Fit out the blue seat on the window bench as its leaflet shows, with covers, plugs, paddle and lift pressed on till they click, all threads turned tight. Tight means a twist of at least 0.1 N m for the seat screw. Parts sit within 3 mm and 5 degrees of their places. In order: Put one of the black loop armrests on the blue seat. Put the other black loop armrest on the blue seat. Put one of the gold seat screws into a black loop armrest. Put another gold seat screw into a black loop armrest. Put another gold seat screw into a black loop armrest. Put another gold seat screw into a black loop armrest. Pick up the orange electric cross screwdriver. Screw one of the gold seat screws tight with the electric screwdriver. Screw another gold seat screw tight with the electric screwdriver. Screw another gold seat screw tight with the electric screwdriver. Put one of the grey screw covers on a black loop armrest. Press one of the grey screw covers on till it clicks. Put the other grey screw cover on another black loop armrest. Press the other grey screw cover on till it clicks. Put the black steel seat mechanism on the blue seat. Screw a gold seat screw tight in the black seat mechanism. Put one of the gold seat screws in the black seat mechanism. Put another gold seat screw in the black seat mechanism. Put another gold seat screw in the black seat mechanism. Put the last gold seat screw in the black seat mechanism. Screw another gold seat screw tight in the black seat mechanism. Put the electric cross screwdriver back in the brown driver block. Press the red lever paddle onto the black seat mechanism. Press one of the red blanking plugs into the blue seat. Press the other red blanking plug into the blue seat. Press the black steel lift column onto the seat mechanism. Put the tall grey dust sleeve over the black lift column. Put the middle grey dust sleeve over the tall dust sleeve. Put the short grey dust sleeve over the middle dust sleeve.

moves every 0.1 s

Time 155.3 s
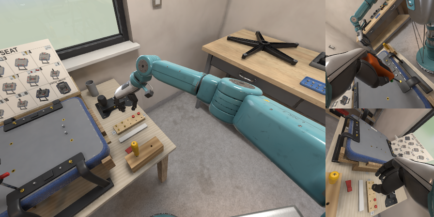C548 R458610353500600500400500501026t515526624i524567626m506567625e537558311 L381590280500600500421500439035t517479624i525429626m505429625e364541197

hold
hold
hold
hold
L500506499
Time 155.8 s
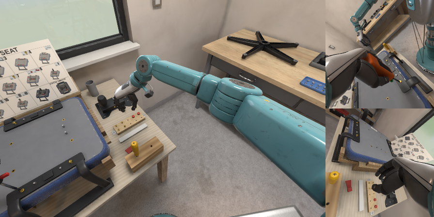C548 R458610353500600500400500501026t515526624i524567626m506567625e537558311 L381590279501600500421500439035t517479624i525429626m505429625e364541197

hold
L499507499
hold
hold
hold
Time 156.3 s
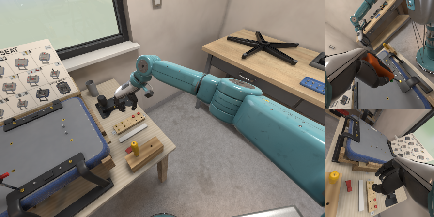C548 R458610353500600500400500501026t515526624i524567626m506567625e537558311 L381590279500600500421500439035t517479624i525429626m505429625e364541197

hold
hold
hold
hold
hold
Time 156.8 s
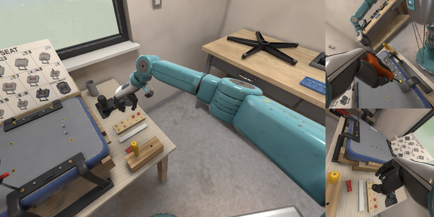C548 R458610353500600500400500501026t515526624i524567626m506567625e537558311 L381590279501600500421500439035t517479624i525429626m505429625e364541197

hold
hold
L500503499
L500500499
L499496500
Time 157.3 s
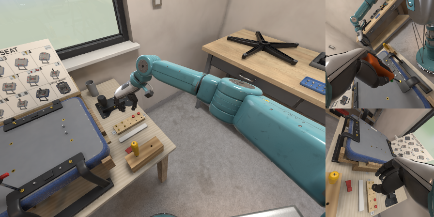C548 R458610353500600500400500501026t515526624i524567626m506567625e537558311 L382589279501600500421500439035t517479624i525429626m505429625e364541197

L500491500
L501487500
L501487499
L500489500
L500492500
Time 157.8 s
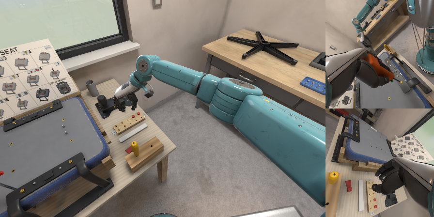C548 R458610353500600500400500501026t515526624i524567626m506567625e537558311 L382584279501600499421500439035t517479624i525429626m505429625e364541197

hold
hold
hold
L499502500
L499507500
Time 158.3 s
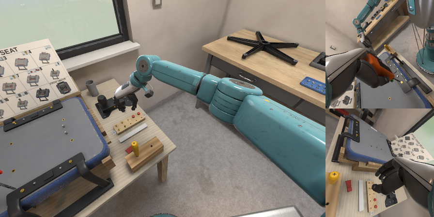C548 R458610353500600500400500501026t515526624i524567626m506567625e537558311 L381584279501600499421500439035t517479624i525429626m505429625e364541197

L500512500
L500513499499501499500
L500513499
L499512499
L499512499499500500500
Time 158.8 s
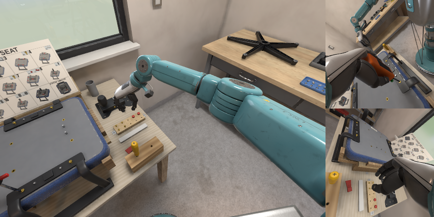C548 R458610353500600500400500501026t515526624i524567626m506567625e537558311 L381590279502600499420501439035t517479624i525429626m505429625e364541197

L499514499
L499513499
L498512498
L498511498
hold
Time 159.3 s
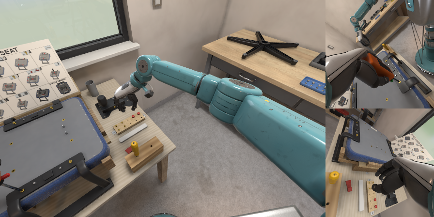C548 R458610353500600500400500501026t515526624i524567626m506567625e537558311 L381590279502600498420501439035t518479624i525429626m505429625e363540198

L498509498
hold
hold
L500508497
L500507497
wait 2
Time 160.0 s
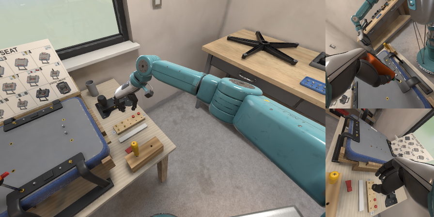C548 R458610353500600500400500501026t515526624i524567626m506567625e537558311 L381590280502600500422501438034t525479624i523428626m505432624e364541197

hold
hold
hold
hold
hold
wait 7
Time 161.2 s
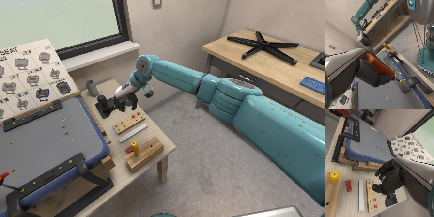C548 R458610353500600500400500501026t515526624i524567626m506567625e537558311 L381590279502600500421501438034t525479624i523428626m505432624e364541197

hold
hold
hold
hold
hold
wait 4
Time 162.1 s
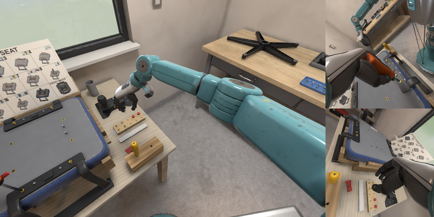C548 R458610353500600500400500501026t515526624i524567626m506567625e537558311 L381590279502600500421501438034t525479624i523428626m505432624e364541197

L499501497498496500500
L499496497498489500500t497458483
L499493498498485500500
L499492499499483500500
L500494499499482501500
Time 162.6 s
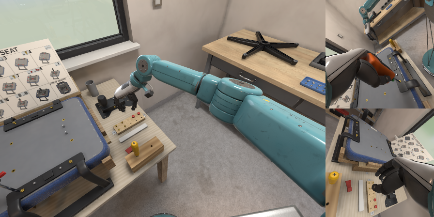C548 R458610353500600500400500501026t515526624i524567626m506567625e537558311 L381588279502600498438500422035t522479624i524428626m505431625e366540192

L500497500500483501500
L500498500500484500500t501458483m500520491
L500499500500485500500
L500499500500490500500
hold
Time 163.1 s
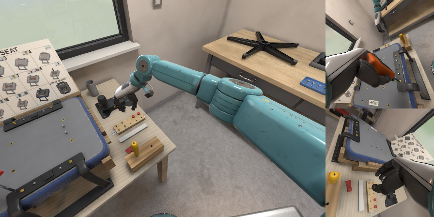C548 R458610353500600500400500501026t515526624i524567626m506567625e537558311 L381588279502600499458500409035t523479624i525428626m505431625e368539187

hold
L500494500
L500488501500501500500e499503501
L502480510500505500500t502458483i496525492e493501513
L503475522500509500500e485500528
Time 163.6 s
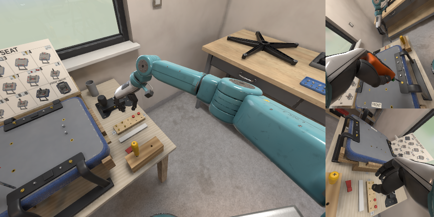C548 R458610353500600500400500501026t515526624i524567626m506567625e537558311 L381582282502600499454500411035t524479624i523428626m505431625e367540190

L504474532500513500500
L506475538500516500500
L509476540500518500500
L511476540500518500500
L516478537500518500500
